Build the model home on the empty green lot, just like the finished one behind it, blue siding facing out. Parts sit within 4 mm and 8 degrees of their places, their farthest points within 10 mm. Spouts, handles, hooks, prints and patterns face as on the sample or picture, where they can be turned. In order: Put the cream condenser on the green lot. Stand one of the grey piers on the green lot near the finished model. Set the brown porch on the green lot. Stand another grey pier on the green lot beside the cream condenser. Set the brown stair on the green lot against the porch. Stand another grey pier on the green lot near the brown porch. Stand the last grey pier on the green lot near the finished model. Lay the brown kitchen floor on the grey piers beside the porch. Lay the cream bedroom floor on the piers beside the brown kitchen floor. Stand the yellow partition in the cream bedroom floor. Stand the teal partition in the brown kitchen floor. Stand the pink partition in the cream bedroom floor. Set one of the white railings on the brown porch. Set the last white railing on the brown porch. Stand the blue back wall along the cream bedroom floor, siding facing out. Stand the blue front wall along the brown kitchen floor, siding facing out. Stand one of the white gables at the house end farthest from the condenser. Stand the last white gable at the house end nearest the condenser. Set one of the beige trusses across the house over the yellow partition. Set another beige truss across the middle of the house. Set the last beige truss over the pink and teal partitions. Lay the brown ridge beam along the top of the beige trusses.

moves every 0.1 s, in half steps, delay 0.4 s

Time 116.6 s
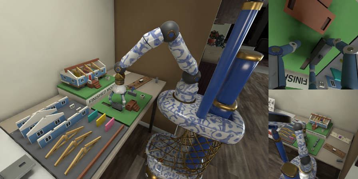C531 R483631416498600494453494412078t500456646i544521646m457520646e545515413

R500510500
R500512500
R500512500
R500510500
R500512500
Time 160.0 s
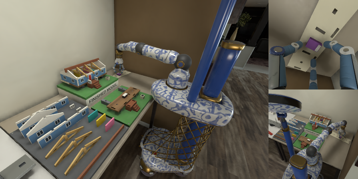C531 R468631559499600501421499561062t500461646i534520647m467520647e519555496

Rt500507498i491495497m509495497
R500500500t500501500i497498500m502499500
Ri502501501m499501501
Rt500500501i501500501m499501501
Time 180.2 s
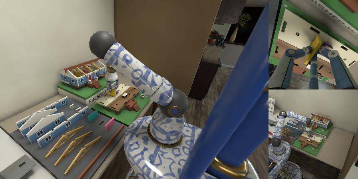C531 R467619437497600500547501588003t500489646i505506645m494506644e475526361

R500510500
R500512500
R500514500
R500514500
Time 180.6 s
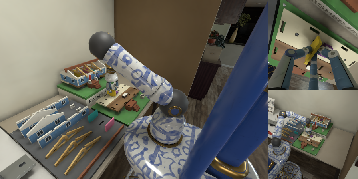C531 R467620437497600501547501588003t500489646i505506645m494506644e474526361

R500510500
Rt500525484i474481475m526482477
hold
hold
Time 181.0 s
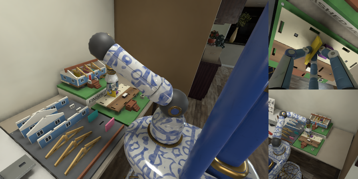C531 R467622437497600501547501588003t500489645i505506645m494506644e474527362

R500504500t500516492i483487487m517488488
R500500500t500503498i497498498m503498498
Rt500499500i501500500m499500500
Rt500499500i501501500m499501500
Rt500499499i501500499m499501499
Rt500498499i502501499m498501499
R500496500t500492500i509504501m492503501
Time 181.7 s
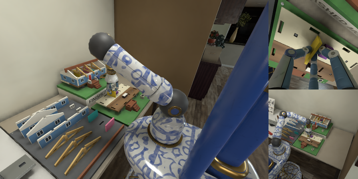C531 R467622437497600501547501588005t500488646i506507645m493507645e474527362

R500490500t500487501i515506501m486505502
R501476502t500491501i513505502m489504502
R502464501i507502501
R498450493498494499500e509480484
R491446481500484500500
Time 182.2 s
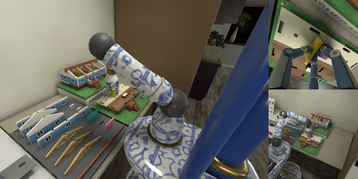C531 R467622437497600501547501588012t500484645i509509645m490509644e474527362

R481458462500462500500
R476474444500444500500
R472488436501436498500
R469494431501436498500e518474455
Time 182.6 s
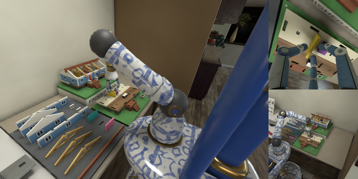C531 R467615436497600500546501589034t500475646i521513646m479513646e476524360

R468500427501434498500e519476453
R465504422500434500500e520478456
R465508422500434500500
R467512425499436498500
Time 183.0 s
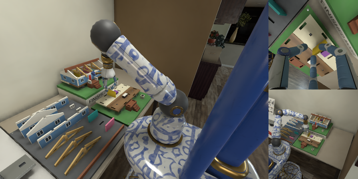C531 R462609426497600500512500599034t500475646i521513646m479513646e480516352

R466518426499436498500
R468524427501436498500
R469530431500436500500
R474536437500440500500e496504482
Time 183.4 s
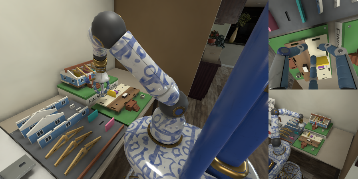C531 R455609410498600500463499593034t500475646i521513646m479513646e485511342

R478544452500458500500
R486546467500476500500
R494530484498490499500
hold
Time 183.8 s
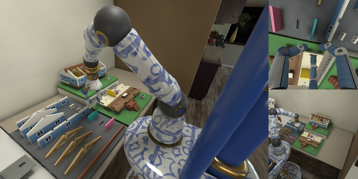C531 R449614394499600500425499566034t500475646i521513646m479513646e487509337

hold
hold
hold
R500512500t500502500i498498500m501499500
